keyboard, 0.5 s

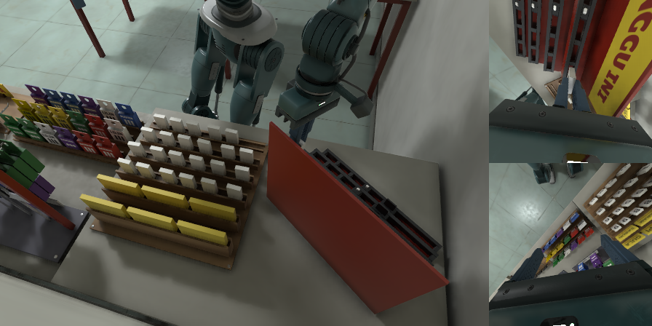R -390 320 655, 0 100 0, 65 0 -76, 110. L 83 474 363, -12 99 -9, -78 -15 -61, 10. Base. Camera 695, -4 84 55, 100 4 0

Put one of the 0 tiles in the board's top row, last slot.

L> a1 f12 x10
